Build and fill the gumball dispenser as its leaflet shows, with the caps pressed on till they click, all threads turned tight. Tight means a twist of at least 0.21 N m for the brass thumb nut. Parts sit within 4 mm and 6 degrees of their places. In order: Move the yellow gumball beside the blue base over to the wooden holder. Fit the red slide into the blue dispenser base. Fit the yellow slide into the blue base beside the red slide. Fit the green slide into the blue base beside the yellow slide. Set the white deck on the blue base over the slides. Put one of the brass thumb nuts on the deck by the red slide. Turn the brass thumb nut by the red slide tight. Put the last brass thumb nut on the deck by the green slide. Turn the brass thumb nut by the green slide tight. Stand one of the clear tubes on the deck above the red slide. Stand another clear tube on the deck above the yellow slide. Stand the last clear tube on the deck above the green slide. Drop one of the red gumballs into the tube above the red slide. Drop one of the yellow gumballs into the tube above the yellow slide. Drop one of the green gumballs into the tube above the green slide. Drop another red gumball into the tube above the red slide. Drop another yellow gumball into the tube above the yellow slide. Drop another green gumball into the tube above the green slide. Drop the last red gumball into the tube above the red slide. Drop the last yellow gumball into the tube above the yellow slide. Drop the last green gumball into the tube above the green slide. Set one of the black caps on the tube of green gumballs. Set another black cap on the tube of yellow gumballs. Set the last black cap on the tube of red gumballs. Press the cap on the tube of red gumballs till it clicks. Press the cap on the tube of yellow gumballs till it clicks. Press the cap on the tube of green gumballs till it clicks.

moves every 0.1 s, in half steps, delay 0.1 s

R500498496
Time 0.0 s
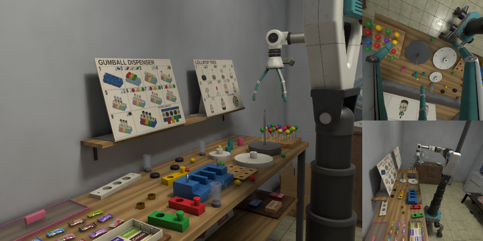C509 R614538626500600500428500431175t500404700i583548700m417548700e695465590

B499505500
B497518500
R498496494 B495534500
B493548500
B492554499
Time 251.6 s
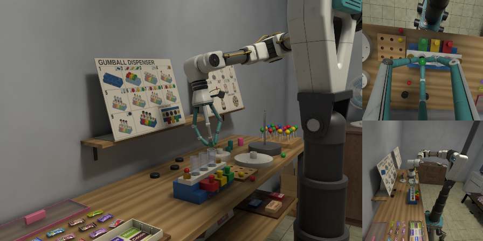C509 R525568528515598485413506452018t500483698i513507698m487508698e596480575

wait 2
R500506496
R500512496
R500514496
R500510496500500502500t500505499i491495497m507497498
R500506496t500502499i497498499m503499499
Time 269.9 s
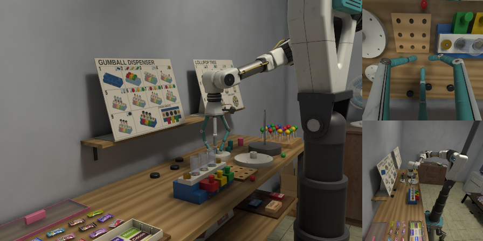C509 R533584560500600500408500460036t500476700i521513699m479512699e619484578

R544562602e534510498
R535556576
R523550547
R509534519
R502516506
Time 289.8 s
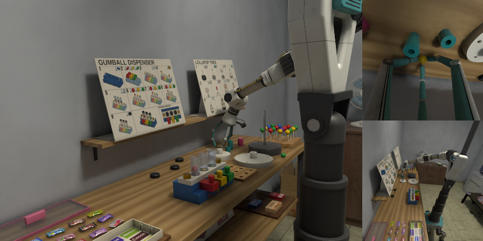C509 R547604658463591517422480441024t500481700i516511700m485508700e618496575

Rt500508498i491494498m508495498
hold
Rt500507498
Ri495493497
Ri495492497m502499499
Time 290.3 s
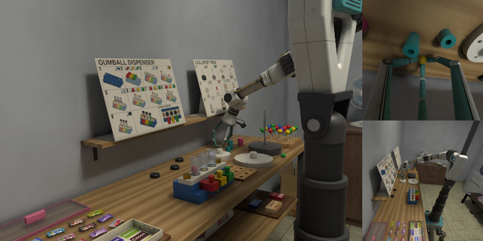C509 R547605658463591517422480441017t500481699i513510699m491505697e618496575

hold
hold
R503472490e514482507
R503454478e543466513
R497442446500500498500i496491498e571450518
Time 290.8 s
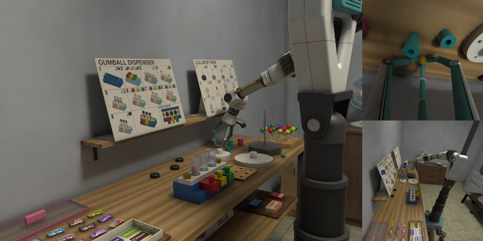C509 R547604658463591517422480441017t500481699i513510699m492505697e619495575

R487448411
R473456381498500498500
R466460368498500498500
R464462360
R464462360498500496500
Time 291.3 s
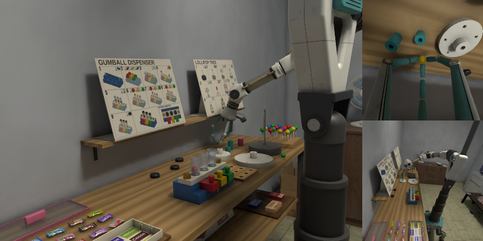C509 R544594641465592517421481441017t500481699i514509699m492505697e635486578

R464462360
R464462362496500496500e520490499
R464462362e510490501
R464462364496498496500
R464462362
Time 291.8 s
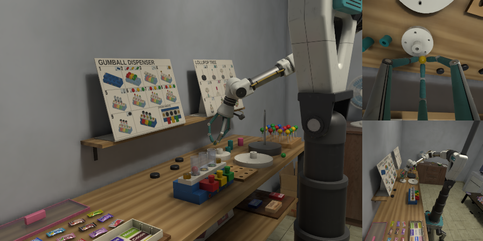C509 R537587613467593516421482442017t500481699i514509699m492505697e642483577

R464462364496498494500
R464462362496500494500t500506499i494491497m500499500
R464462362496500494500
R464462362498500494500
R466462364498500494500e448502505
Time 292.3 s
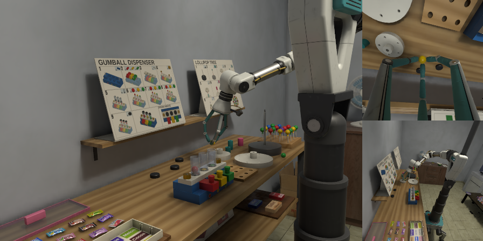C509 R530579584470594514421484441017t500481699i514509699m492504697e639484578

R466462364498500492500
R464462364496500492500
R464464364496500492500
R466464362496500492500
R468468362496500492500
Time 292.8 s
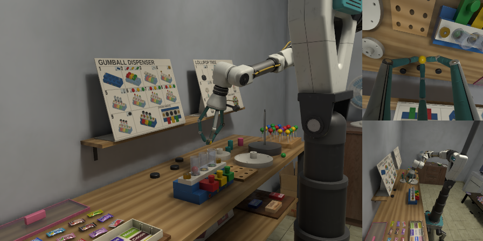C509 R523572556475596512420486442017t500481699i514509699m492504697e625485578

R467472360496500492500e403510488
R468476362e401512482
R470482368498500494500e402514478
R477494391498498494500e420518477
R485506421e445518479
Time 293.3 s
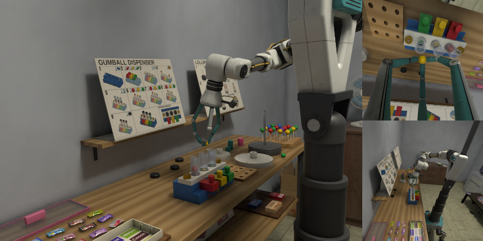C509 R517567527479597510419489442017t500481699i514509699m492504697e604488575

R491508456
R497506478
hold
hold
hold
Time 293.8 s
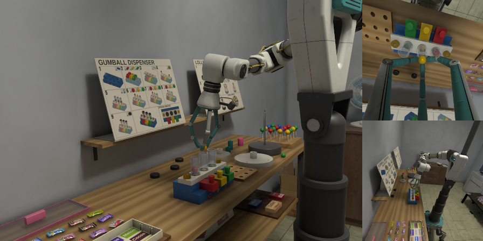C509 R515568517481598509419490442017t500481699i514509699m492504697e596491572

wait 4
R500500498
hold
hold
R498506498
R496510498
R496512498
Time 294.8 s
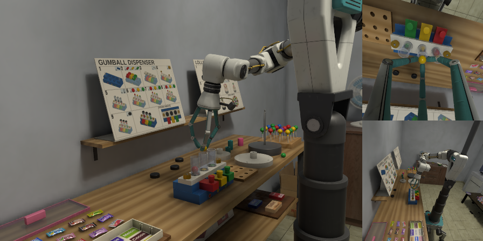C509 R515568517481598509419490442017t500481699i514509699m492504697e596491572

R498508498t500505499i496494498m501500500
R500506498t500502500i499498500
R500504498t500499500i501500500m499500500
Rt500499500i501501500m498501500
Rt500498500i501501500m497501500
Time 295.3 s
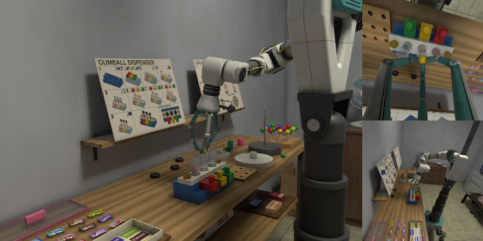C509 R515571517481598509419490442018t500480700i515509699m492504697e596492571

Rt500498500i502501500m497502500
R500496498t500496500i504501500m497502500
R500490498
R500486498t500500499i503501500
R500486496t500501500m495503501
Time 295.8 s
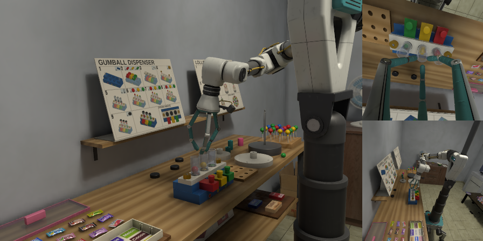C509 R515570517481598509419490442027t500475700i519511699m488507697e596492571

Rt500501500m494504502
Rm494504502
Rm496503501
hold
hold
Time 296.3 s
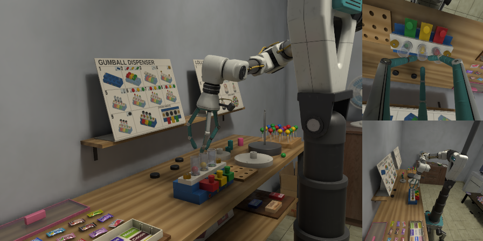C509 R515569517481598509419490442033t500476700i520512699m481511699e596491572

Rm499500501
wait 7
R502496498498498494500
R502494498495492488500t500497500i502501500m498501500
R502494498493486478500t500495500i504503500m496502500
R502500496490482473500t500496500
R502510496488482475500
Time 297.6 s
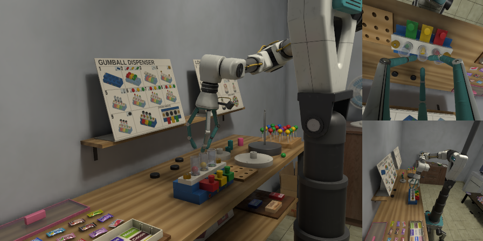C509 R516569517486599506421493439039t500474700i522513699m478513700e594489572

R502516496491486481500
R504514496495492488500
R502506496498496494500
R502502496
hold
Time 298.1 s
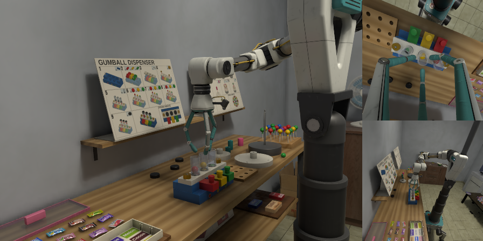C509 R517571516499600500426500432043t500472700i524514699m476514700e590488570

hold
hold
hold
R498514496
R498528496t500503500i498498500m503498500
R500530496t500509500i493496500m505497500
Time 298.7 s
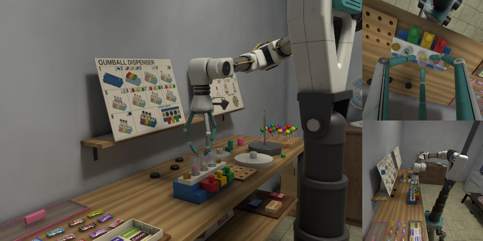C509 R517572516500600500426500432043t500472700i524514699m476514700e590488570

R500518498502498500500t500506500i491494500m505497500
R500506498t500505500i496498500m505497500
Rt500501500i501500500m505497500
Rt500506498i495497498m506497498
Rt500508498i491495497m507496497
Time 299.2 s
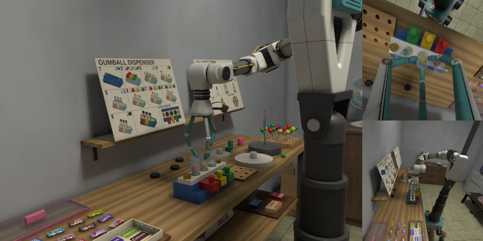C509 R517576516500600501427500432032t500478700i520511700m481510700e590490570

Rt500506498i492496498m505498498
R500498496500494500500i493495498m505497498
R500498496500460500500
R500498496500418500500e492470506
R500498498500388500500
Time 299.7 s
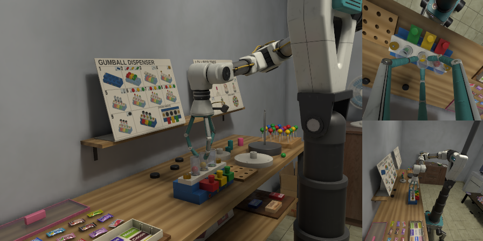C509 R517576516500600501435500424030t500479699i519511699m481511699e590490570

R500498498500374500500
R500498498500372500500t500506499i493494498m507497498
R502498496500370500500i492494497m507496498
R500498496500370500500t500507498i491493497m508496498
R500498496502370500500e488462503
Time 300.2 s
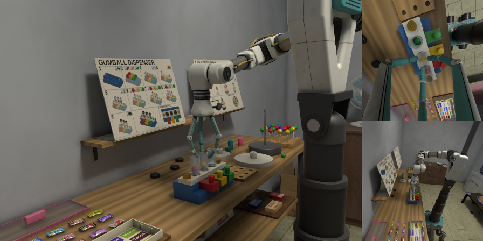C509 R517576516499600500519500402030t500479699i519511699m481510699e587483571

R500498496502372500500i491494497
R500496498502372500500
R500498498500372500500
R500498498500370500500
R500498498500370500500
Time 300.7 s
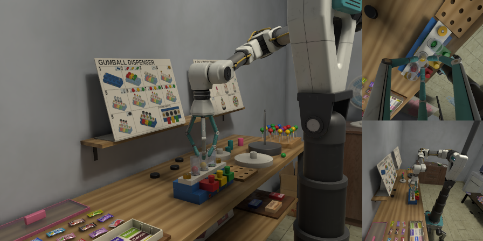C509 R517576516499600500594501466030t500479699i519511699m481511699e584474571

R500498498500378500500
R500498496500412500500
R500500496500452500500t500505499i493495498m506496498
Rt500502500i498498500m502499500
Rt500499500i501500500m499500500
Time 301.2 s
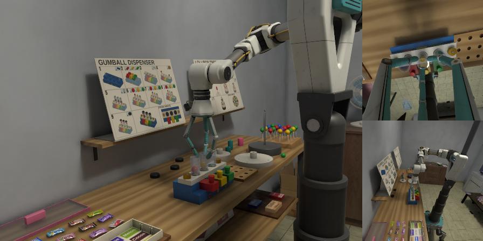C509 R517576516499600500598501522030t500479699i519511699m481511699e583470571

Rt500499500i501501500m499501500
Rt500498500i502501500m498501500
Rt500498500i502501500m498502500
R500498498t500495500i504502500m496503500
hold
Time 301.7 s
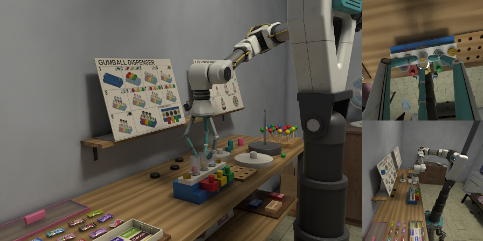C509 R517576516499600500597501523038t500475699i522513700m478513700e583470571

Rm497501500
Rt500499500
Rt500499500
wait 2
R506478502
R515460509t500503500i497498500m503499500e519468511
R540454530502502500500t500503499i496498499m504498499
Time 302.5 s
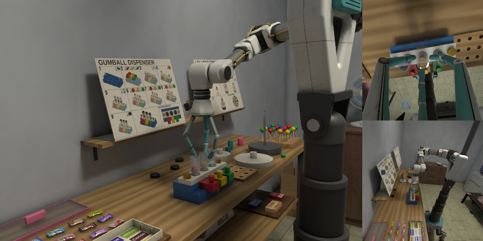C509 R517575517499600500597501522044t500472700i524514700m475514700e583470571

R565462552t500507498i491495497m510495497
R589474573502506500500t500501500i499499500m501499500
R599484582502508500500t500503499i496497499m504498499
R605498584504512500500t500498502i503502502m496502502
R605510582506514498500t500499501
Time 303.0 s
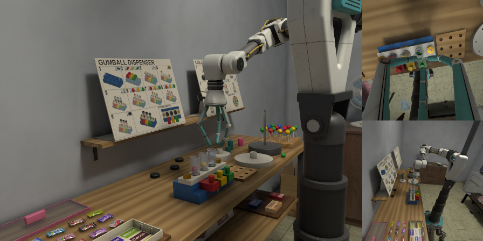C509 R532568530499600501598501519030t500477698i518510698m482511698e600463578

R601522582506518500500i503502501
R599530580506520500500e625508507
R599534580508522500500e624508501
R599536580508522500500
R599536580508522500500
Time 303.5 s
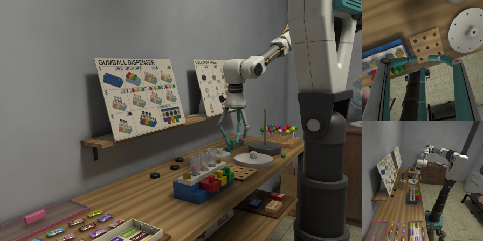C509 R553574548499600505600501506036t500475700i521512699m479512700e627464581

R599536580508522500500e623526479
R599536580508522500500e623528473
R601536582510522499500
R601536582510522499500
R599534582508522500500
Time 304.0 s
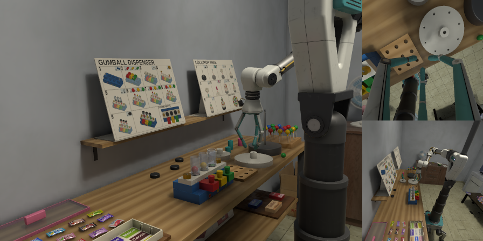C509 R576583569500599511599501488036t500475700i521512699m479512700e656469576

R599534580508524500500
R599534580508524500500
R601532580510526499500
R601530580510526501500
R603528580512530501500
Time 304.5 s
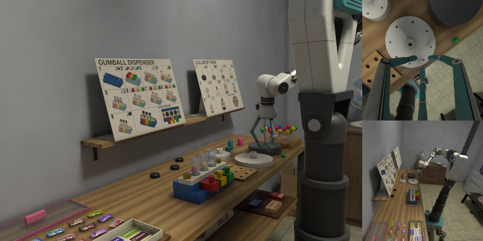C509 R595589585503599515596502473036t500475700i521512699m479512700e670470570

R603526578512530501500
R601522574512532499500
R592522569510530499500
R571526554508522500500
R546532535506514500500
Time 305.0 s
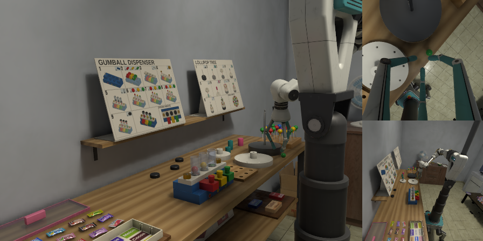C509 R616595602506597522588505452036t500475700i521512699m479512700e681470564

R521524517
R506514506
R502502500
hold
hold
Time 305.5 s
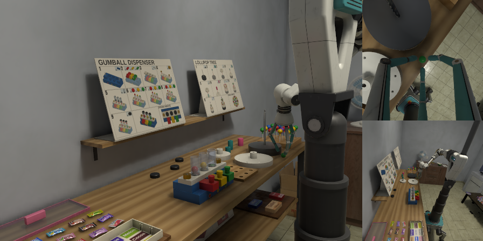C509 R620599606507597523586506449036t500475700i521512699m479512700e681471563

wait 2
R500506498
R500516500
R502524502
R500526504500500502500t500503500i498499500m503498500
R502518502t500509500i493496500m508496500
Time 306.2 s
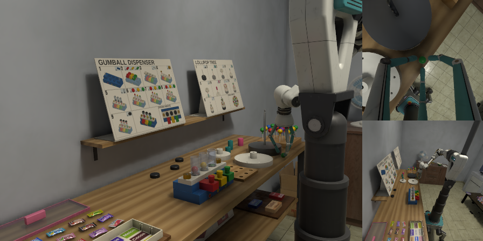C509 R620602606507597523586506449036t500475700i521512699m479512700e680471564

R500510500t500512500i490494500m510494500
Rt500505498i494496498m506497498
R500500498t500501500i499499500m501499500
Rt500505499i494497498m506496498
Rt500510498i489494497m511494497
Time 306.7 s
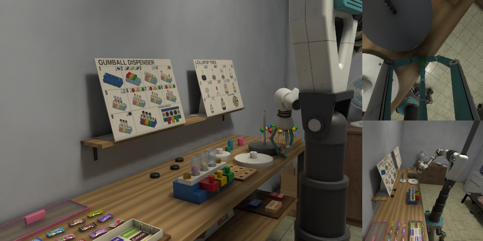C509 R620605607506597523586507449021t500483699i515509699m486508699e679472565

Rt500512496i485492495m515492495
hold
hold
R498476496i486491495
R489456491t500509497
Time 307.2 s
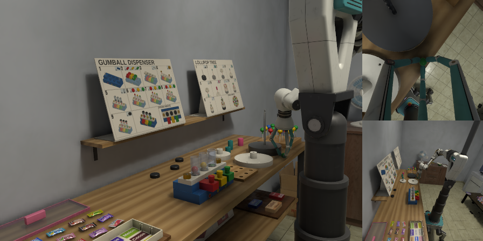C509 R620605607506597523586507449017t500486699i514509699m487508699e679472565

R466446472
R441450449
R418456429
R403460422
R397462416498500500500
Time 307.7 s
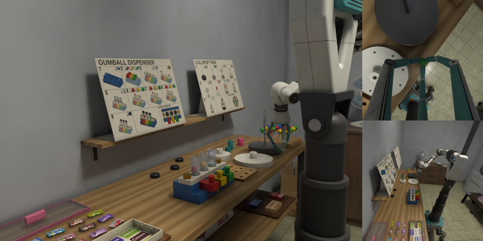C509 R613596601506597523586507449017t500486699i514508699m487508699e679471565

R397462414
R399462414
R399462414
R399462416
R397462414498500500500e410510535
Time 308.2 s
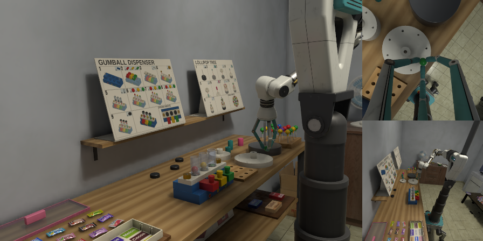C509 R591589583506597523586507449017t500486699i514508699m487508699e667474571

R397462414
R397462414
R399464416498500500500
R397462416
R397462416e383504517
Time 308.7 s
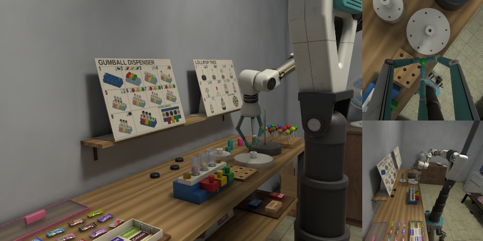C509 R570581565506597522586506449017t500486699i514508699m487508699e645477578

R397462414
R399464414498500500500
R399462414
R399462416
R397462416
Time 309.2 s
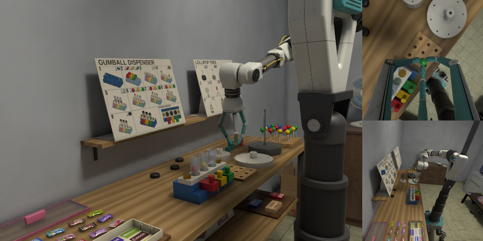C509 R549574548506598521586506449017t500486699i514508699m487508699e618479580

R399464416i485492494m513492494
R405466420
R424478434
R447492453
R470500474498500502500
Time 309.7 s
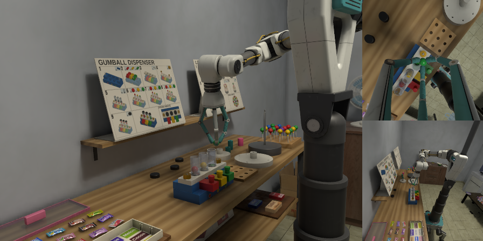C509 R527567530506598521586505449017t500486699i514508699m487507699e590479573

R487502487
hold
hold
hold
hold
